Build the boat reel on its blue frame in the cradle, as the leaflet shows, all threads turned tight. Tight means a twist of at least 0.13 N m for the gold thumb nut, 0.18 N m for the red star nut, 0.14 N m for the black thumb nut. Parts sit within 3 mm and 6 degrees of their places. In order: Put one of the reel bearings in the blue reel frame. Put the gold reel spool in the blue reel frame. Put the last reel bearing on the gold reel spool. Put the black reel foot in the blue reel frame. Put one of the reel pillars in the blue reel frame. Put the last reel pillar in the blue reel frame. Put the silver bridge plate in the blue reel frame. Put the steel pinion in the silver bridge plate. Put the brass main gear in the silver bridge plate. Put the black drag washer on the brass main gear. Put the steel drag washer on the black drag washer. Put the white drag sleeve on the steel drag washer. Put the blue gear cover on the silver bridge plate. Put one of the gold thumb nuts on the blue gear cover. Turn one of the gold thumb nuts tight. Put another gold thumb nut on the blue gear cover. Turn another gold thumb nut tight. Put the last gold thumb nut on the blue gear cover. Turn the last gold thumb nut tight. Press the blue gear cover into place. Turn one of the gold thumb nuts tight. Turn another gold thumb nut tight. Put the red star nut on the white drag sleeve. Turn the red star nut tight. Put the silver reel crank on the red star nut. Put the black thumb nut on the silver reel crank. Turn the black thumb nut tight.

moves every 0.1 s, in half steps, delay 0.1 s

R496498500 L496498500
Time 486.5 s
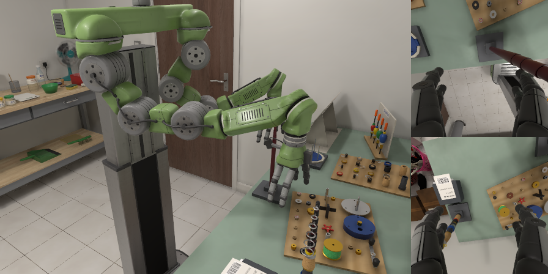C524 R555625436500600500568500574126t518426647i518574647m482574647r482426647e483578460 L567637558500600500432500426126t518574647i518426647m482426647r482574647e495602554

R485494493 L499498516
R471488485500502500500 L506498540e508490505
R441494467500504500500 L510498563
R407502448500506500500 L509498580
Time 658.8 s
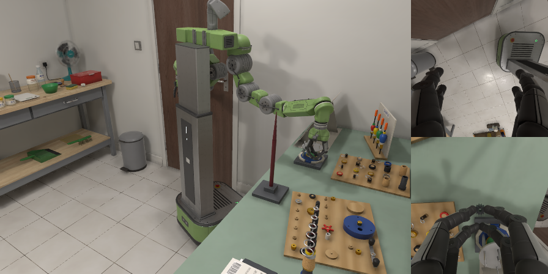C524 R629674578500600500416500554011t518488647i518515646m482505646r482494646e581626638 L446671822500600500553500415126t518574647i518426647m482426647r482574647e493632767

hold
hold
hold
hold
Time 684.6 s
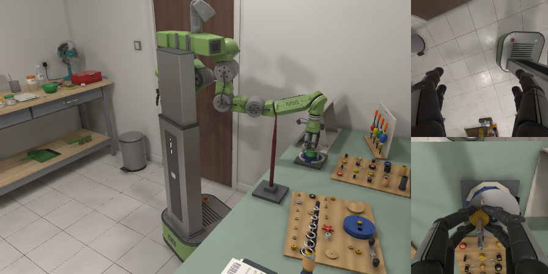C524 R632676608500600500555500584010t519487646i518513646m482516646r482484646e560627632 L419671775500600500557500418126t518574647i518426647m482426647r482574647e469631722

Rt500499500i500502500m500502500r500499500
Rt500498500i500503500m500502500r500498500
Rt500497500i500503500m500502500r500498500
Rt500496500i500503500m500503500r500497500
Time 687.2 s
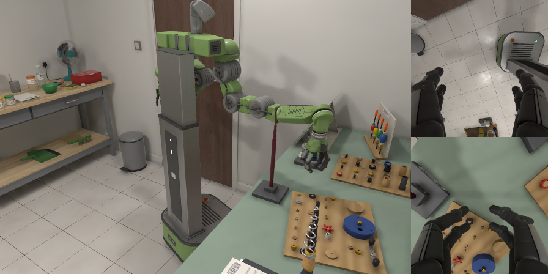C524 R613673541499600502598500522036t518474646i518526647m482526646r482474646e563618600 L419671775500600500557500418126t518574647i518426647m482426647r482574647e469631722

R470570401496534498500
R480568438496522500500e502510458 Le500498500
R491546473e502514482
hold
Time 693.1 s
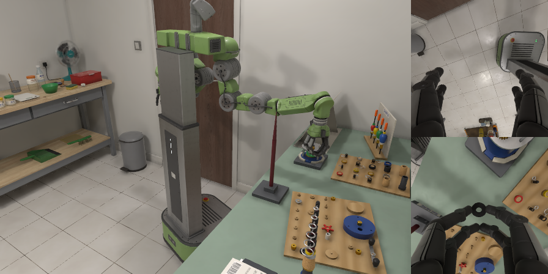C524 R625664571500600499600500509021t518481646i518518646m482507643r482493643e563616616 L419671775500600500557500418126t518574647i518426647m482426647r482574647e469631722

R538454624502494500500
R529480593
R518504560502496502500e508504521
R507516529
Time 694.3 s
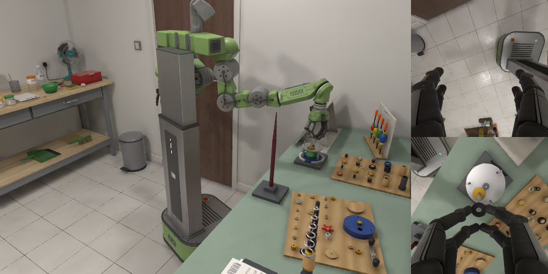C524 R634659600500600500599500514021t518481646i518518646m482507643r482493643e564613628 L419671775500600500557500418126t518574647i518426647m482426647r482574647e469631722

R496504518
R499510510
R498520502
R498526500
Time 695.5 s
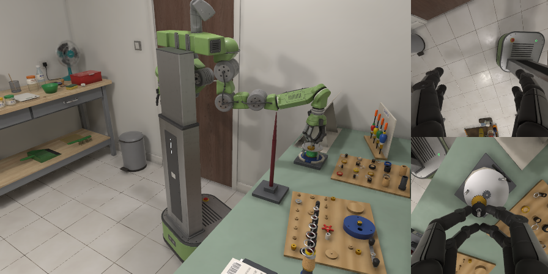C524 R633666604500600500599500514021t518481646i518518646m482507643r482493643e562618630 L419671775500600500557500418126t518574647i518426647m482426647r482574647e469631722

hold
hold
R498498500
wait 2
R498508500
R498520500
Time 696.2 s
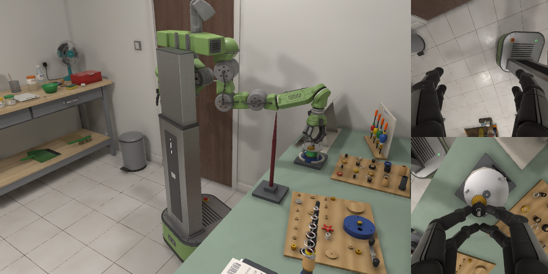C524 R634666604500600500599500514021t518480646i518518646m482507643r482493643e562618630 L419671775500600500557500418126t518574647i518426647m482426647r482574647e469631722

R498532500
R498536500
R498528500
R498514500t500505499i500492498r500501500
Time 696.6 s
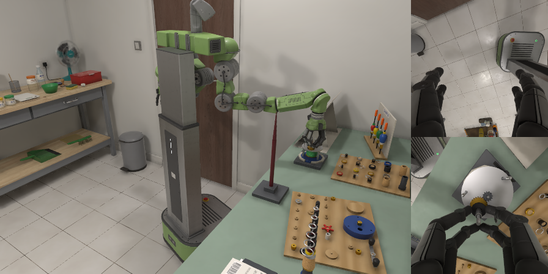C524 R634673603500600500599500514021t518480646i518518646m482507643r482493643e562621630 L419671775500600500557500418126t518574647i518426647m482426647r482574647e469631722

Rt500502499i500497499m500499500
Rt500499500i500501500m500501500r500499500
Rt500499500i500501500m500502500
Rt500498500i500502500m500503500r500498500
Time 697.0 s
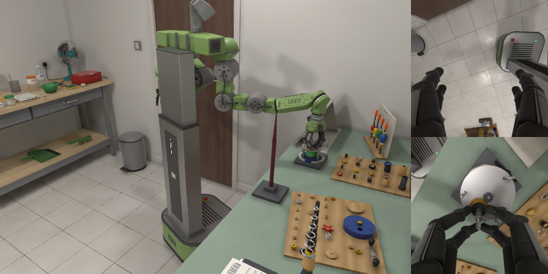C524 R634674603500600500599500514024t518479647i518519647m482508644r482492644e562622630 L419671775500600500557500418126t518574647i518426647m482426647r482574647e469631722

Rt500498500i500502500m500503500r500497500
Rt500494500i500506500m500508501r500491501
Rt500496500i500505500m500512502r500487502
Rt500499500m500512502r500487502
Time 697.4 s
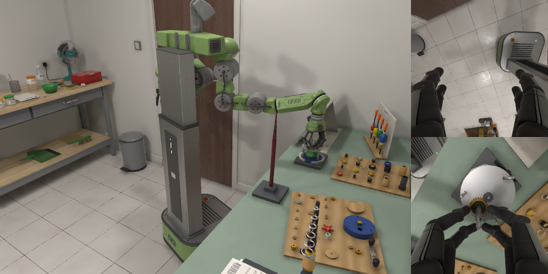C524 R634674603500600500599500514033t518474647i518524647m482515644r482485644e562622630 L419671775500600500557500418126t518574647i518426647m482426647r482574647e469631722

Rt500501500m500509502r500491502
Rm500506501r500494501
Rm500503501r500497501
hold
hold
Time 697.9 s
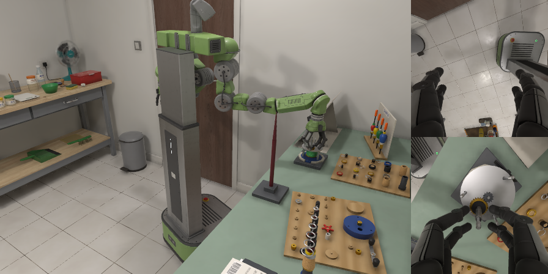C524 R634674603500600500599500514034t518475647i518525647m482524646r482476646e562622630 L419671775500600500557500418126t518574647i518426647m482426647r482574647e469631722

R498468500
R496438502500498500500t500499500i500501500m500501500r500499500
R495428506498486500500
R491440511500470500500
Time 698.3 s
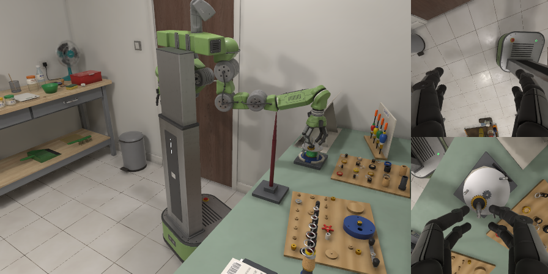C524 R633666604500600500599500516035t518475647i518525647m482525646r482475646e562618630 L419671775500600500557500418126t518574647i518426647m482426647r482574647e469631722

R486450521500442502500m500501500r500499500
R481462528500418502500
R479472534500400500500
R476478536502392500500
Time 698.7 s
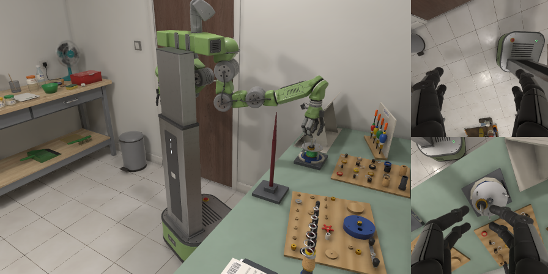C524 R631657608500600500581500558036t518474647i518526647m482526647r482474646e561615631 L419671775500600500557500418126t518574647i518426647m482426647r482574647e469631722

R474484536500390502500
R474492536500390502500
R474508538500388502500
R476518536502390502500
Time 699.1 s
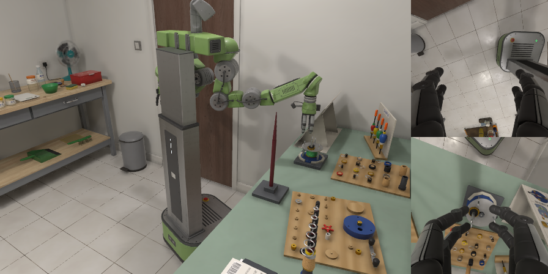C524 R626654616500600499515501599036t518474647i518526647m482526647r482474647e556617635 L419671775500600500557500418126t518574647i518426647m482426647r482574647e469631722

R479522534500396502500
R479522532500404500500
R484526524500428500500
R489526513502454500500
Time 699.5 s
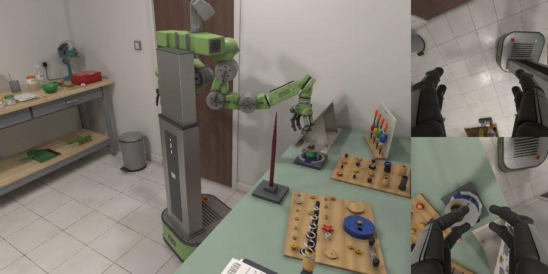C524 R621659623500600499445501584036t518474647i518526647m482526647r482474647e552624638 L419671775500600500557500418126t518574647i518426647m482426647r482574647e469631722

R495518506502478502500
R498506502
R498500500500500500500
hold
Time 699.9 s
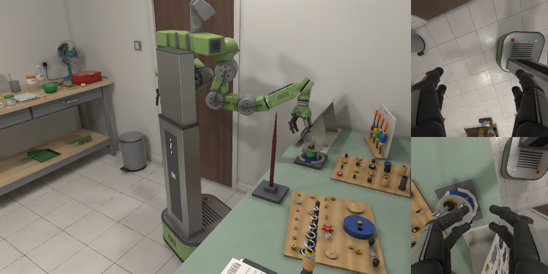C524 R621662624499600500434500575036t518474647i518526647m482526647r482474647e551627638 L419671775500600500557500418126t518574647i518426647m482426647r482574647e469631722

hold
hold
B496500500
B488499500
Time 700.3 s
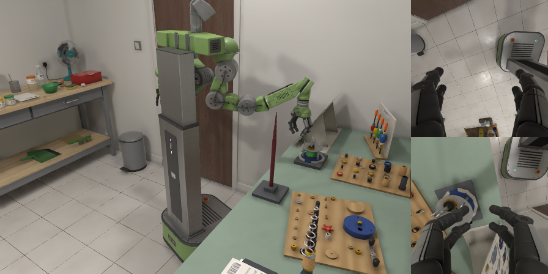C524 R620662624500600500434500575036t518474647i518526647m482526647r482474647e550627638 L419671775500600500557500418126t518574647i518426647m482426647r482574647e469631722

B479499500
B470498500
R492496495 B462498500
B455497500
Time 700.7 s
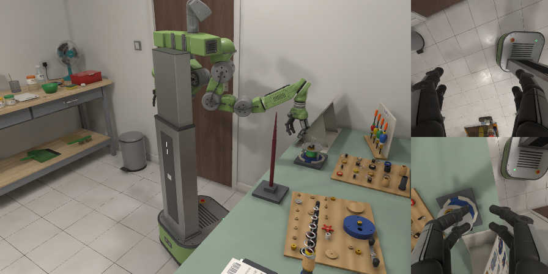C524 R613662618499600500434500575036t518474647i518526647m482526647r482474647e544627634 L411671769500600500557500418126t518574647i518426647m482426647r482574647e463631718

B449497499
B443497499
B438497500
B434496500
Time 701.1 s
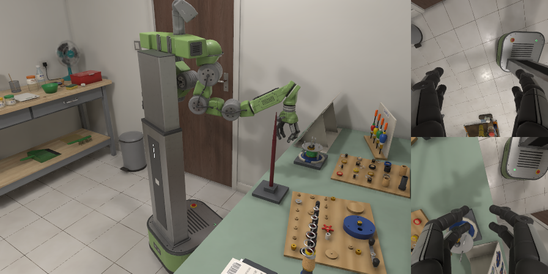C524 R596662604499600500434500575036t518474647i518526647m482526647r482474647e528627621 L394671756500600500557500418126t518574647i518426647m482426647r482574647e447631705

B431496500
B430496499
B429496499
B429496499
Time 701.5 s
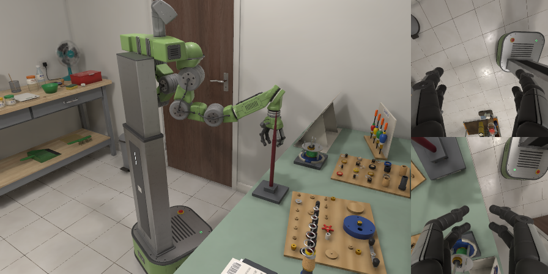C524 R573662586500600500434500575036t518474647i518526647m482526647r482474647e505627603 L371671738500600500557500418126t518574647i518426647m482426647r482574647e425631687

B430496500
B434496500
B438496500
B443497499
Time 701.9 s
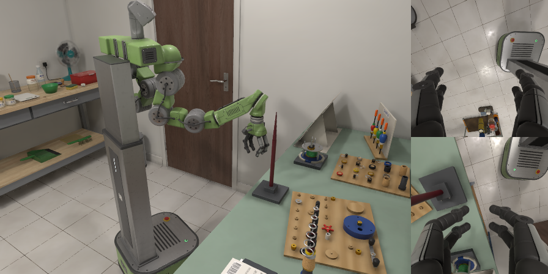C524 R550662568500600500434500575036t518474647i518526647m482526647r482474647e483627585 L349671720500600500557500418126t518574647i518426647m482426647r482574647e402631669

B448497499
B454498500
B462498500
B470498500
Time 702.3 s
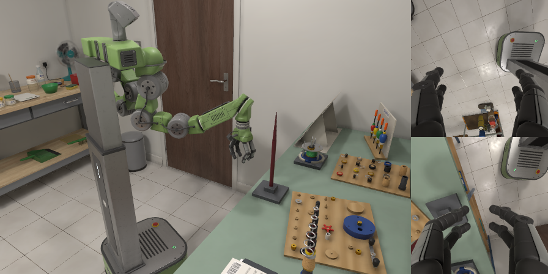C524 R533662555500600500434500575036t518474647i518526647m482526647r482474647e465627571 L332671707500600500557500418126t518574647i518426647m482426647r482574647e385631656

B479498500
B487499500
hold
B498494501
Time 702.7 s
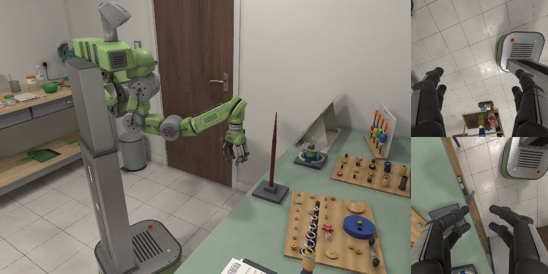C524 R527662550500600500434500576036t518474647i518526647m482526647r482474647e457627565 L326671702500600500557500418126t518574647i518426647m482426647r482574647e377631650

B496484503
B493473505
B490464506
B488455508
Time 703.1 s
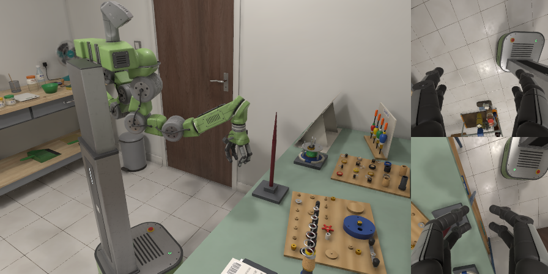C524 R530662546500600499434501575036t518474647i518526647m482526647r482474647e460627560 L328672696500600499558499418126t518574647i518426647m482426647r482574647e378631644

B486447509
B485442510
B484439511
B483438511
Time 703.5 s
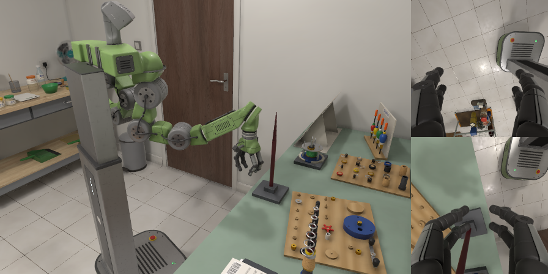C524 R540662526500600500432500573036t518474647i518526647m482526647r482474647e468627542 L333671671500600500560500420126t518574647i518426647m482426647r482574647e385631623

B483438511
B484438511
B485442511
B486447510
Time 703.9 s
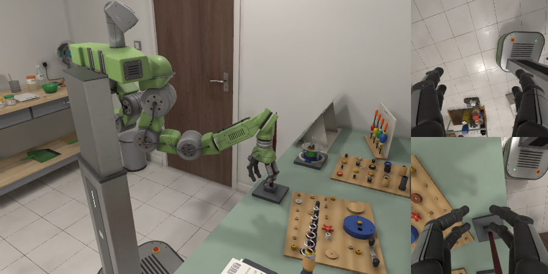C524 R553662504500600500429500571036t518474647i518526647m482526647r482474647e482627514 L341671641500600500563500422126t518574647i518426647m482426647r482574647e395631592

B488453508
B490461506
B492471505
B495481504
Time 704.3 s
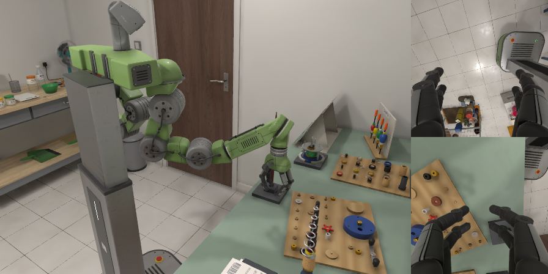C524 R560663491499600500428500569036t518474647i518526647m482526647r482474647e488627502 L346671625500600500564500423126t518574647i518426647m482426647r482574647e400631579

B498491502
hold
hold
R510500512500498500500 B500500500
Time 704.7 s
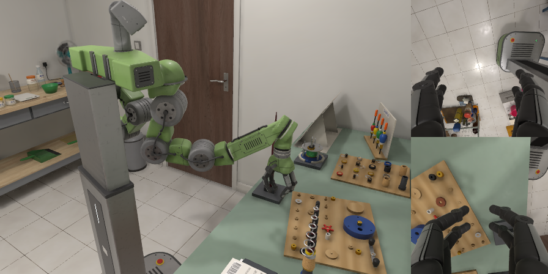C524 R562662490500600500427500569036t518474647i518526647m482526647r482474647e490627498 L347671622500600500564500423126t518574647i518426647m482426647r482574647e402631574

R526506523500494500500
R551524544500488500500e539500511
R571540565500482500500e551498520
R585550579500478498500e566504525 Le500498500
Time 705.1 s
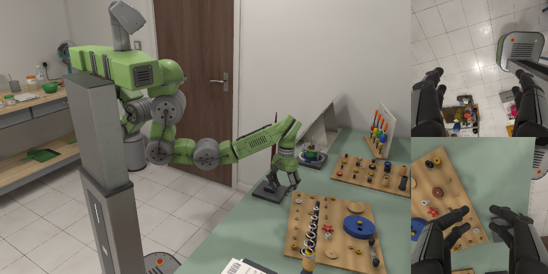C524 R571667498499600500422499563036t518474647i518526647m482526647r482474647e498627500 L347671622500600500564500424126t518574647i518426647m482426647r482574647e402631574

R589552588500476498500e574512530 Le500496500
R587554588501478496500
R578558580501480496500
R556566558501484496500
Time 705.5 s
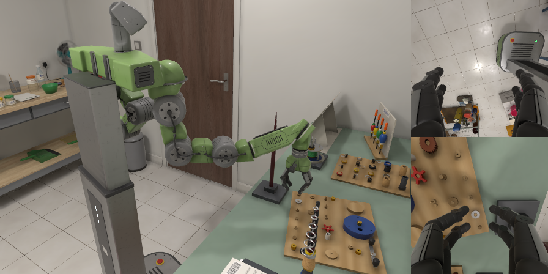C524 R587677514499600499414499552036t518474647i518526647m482526647r482474647e511628505 L347671622500600500564500423126t518574647i518426647m482426647r482574647e402630574

R536566535501490496500
R515544515
R503514505
hold
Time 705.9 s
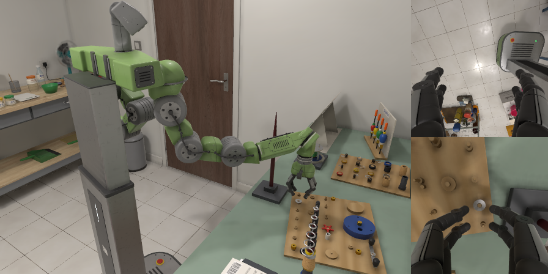C524 R594688521499600499411500546036t518474647i518526647m482526647r482474647e518630509 L347671622500600500564500424126t518574647i518426647m482426647r482574647e402630574

hold
R498506502
R499516504
R498526502
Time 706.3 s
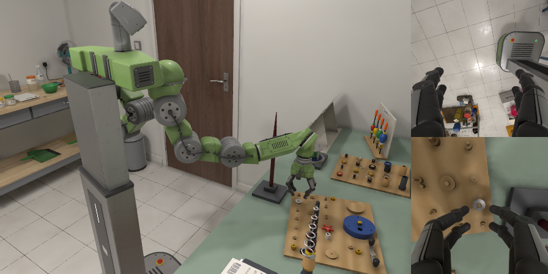C524 R594689521500600500411500546036t518474647i518526647m482526647r482474647e518631509 L347671622500600500564500423126t518574647i518426647m482426647r482574647e402630574

R498530500
R498526500
R498518500t500503500i500497500m500497500r500503500
R496510499t500505500i500491500m500492500r500508500
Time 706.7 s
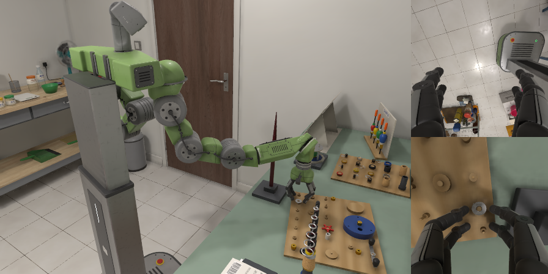C524 R594695521500600500411500546035t518475647i518526647m482526647r482474647e518633510 L347671622500600500564500424126t518574647i518426647m482426647r482574647e402630574

Rt500505500i500495500m500490500r500510500
R498498500t500505500i500495500m500495500r500505500
Rt500505500i500495500m500496500r500505500
R498498500500498500500t500502499i500497499r500502499
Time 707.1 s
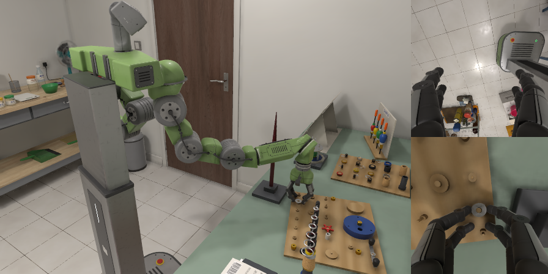C524 R594695521500600500411500546024t518480647i518520647m482518647r482482647e518633509 L347671622500600500564500424126t518574647i518426647m482426647r482574647e403630574

R498498500t500505498i500492497m500493498r500507498
Rt500507497i500489496m500490497r500509497
hold
Rt500508498m500494498r500506498
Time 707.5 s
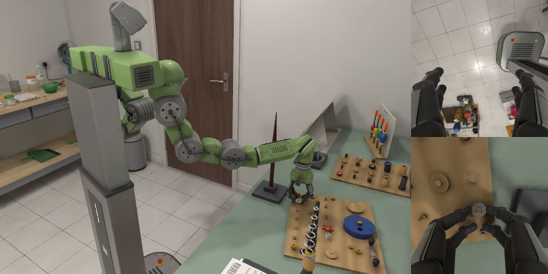C524 R594696521500600500411500545022t518480646i518518646m482509644r482490644e518633510 L347671622500600500564500423126t518574647i518426647m482426647r482574647e403630574

Ri500490497
hold
hold
R498482500
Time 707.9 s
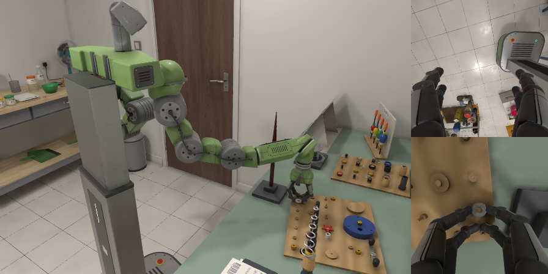C524 R594695521500600500411500545022t518481647i518519646m482507644r482493643e518633510 L347671622500600500564500424126t518574647i518426647m482426647r482574647e403630574

R496464499500504500500
R483446493500516500500
R463436483500532500500
R431436466500562500500
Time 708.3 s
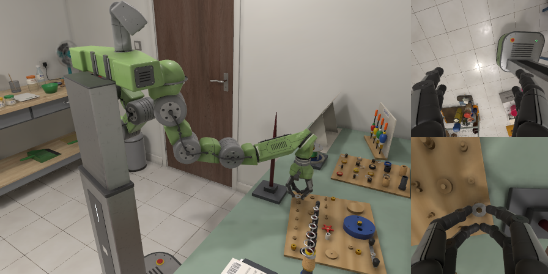C524 R591686520500600500417501555022t518481647i518519646m482507644r482493643e514631509 L347671622500600500564500423126t518574647i518426647m482426647r482574647e403630574

R403442453500590500500
R387450444502604502500
R390456446502604502500
R416474459500580502500
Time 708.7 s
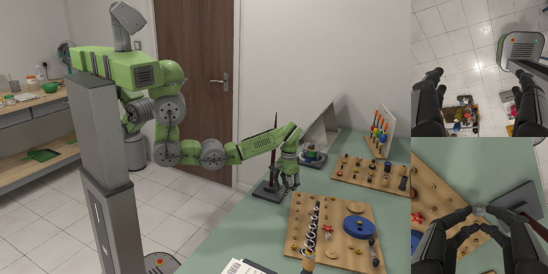C524 R573676511501600500461500592022t518481647i518519646m482507644r482493643e500630505 L347671622500600500564500424126t518574647i518426647m482426647r482574647e403630574

R446490473500552502500e455498491
R474500487499526504500e482504497
Re498502500
hold
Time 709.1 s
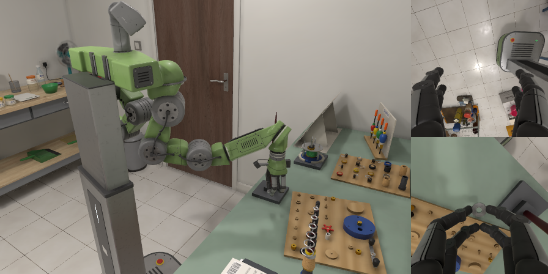C524 R563674506501600499494501600022t518481647i518519646m482507644r482493643e488630502 L347671622500600500564500424126t518574647i518426647m482426647r482574647e402631574

hold
hold
hold
hold
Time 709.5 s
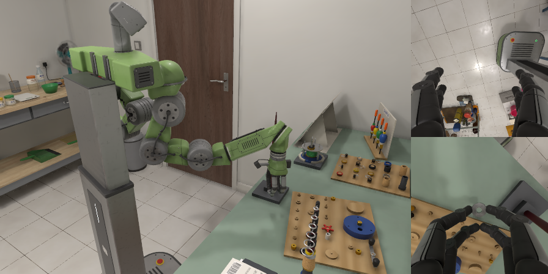C524 R563674506500600499494501600022t518481647i518519646m482507644r482493643e488629502 L347671622500600500564500424126t518574647i518426647m482426647r482574647e402631574

R498500500
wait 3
B499503501
B496512502
B492524503
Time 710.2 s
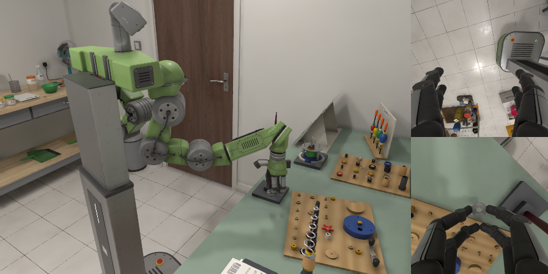C524 R562675507500600500493500600022t518481647i518519646m482507644r482493643e487629503 L346670622500600500565500424126t518574647i518426647m482426647r482574647e401631575

R493494503500500498500 B488538504
R489492506 B485548506
B482556507
B481560508
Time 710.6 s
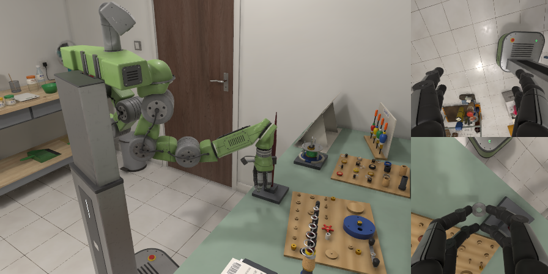C524 R548675518500600500492500600022t518481647i518519646m482507644r482493643e475630511 L331671630500600500566500425126t518574647i518426647m482426647r482574647e389631582

B481561508
B482558507
B483552506
B486544506
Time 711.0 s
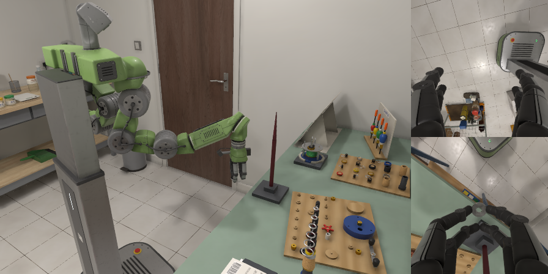C524 R523674536501600500490500599022t518481647i518519646m482507644r482493643e449630529 L303671644500600500567500426126t518574647i518426647m482426647r482574647e361631598

B489532505
B494520503
hold
B506499501
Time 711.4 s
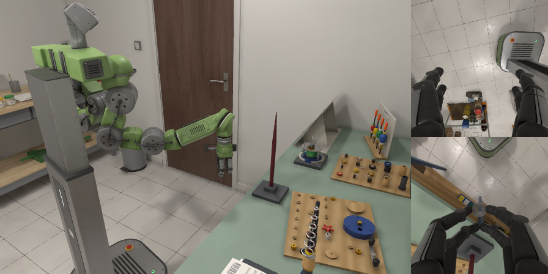C524 R514674543501600500489501599022t518481647i518519646m482507644r482493643e441630535 L293672648501600500568499427126t518574647i518426647m482426647r482574647e352631602

B514495502
B523493503
B531492504
B539490505
